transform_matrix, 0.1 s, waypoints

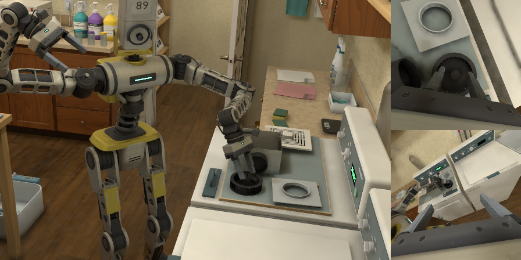R 296 -359 480, 58 59 -56, 58 -78 -23, 110. L 586 141 71, 49 10 -87, 20 -98 0, 51. Base. Camera 1615 -921 896, -71 57 -42, 60 80 5
right matrix: 0.578 0.576 0.577 0.296 0.190 -0.784 0.591 -0.359 0.793 -0.232 -0.563 0.480; gripper: 0.110
left matrix: 0.851 0.200 0.486 0.586 0.174 -0.980 0.099 0.141 0.496 0.000 -0.868 0.071; gripper: 0.051
base: 0.000 0.000 0.000

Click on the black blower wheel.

right matrix: 0.579 0.576 0.577 0.296 0.190 -0.784 0.591 -0.359 0.793 -0.232 -0.563 0.480
left matrix: 0.851 0.195 0.487 0.587 0.171 -0.981 0.094 0.141 0.496 0.003 -0.868 0.050
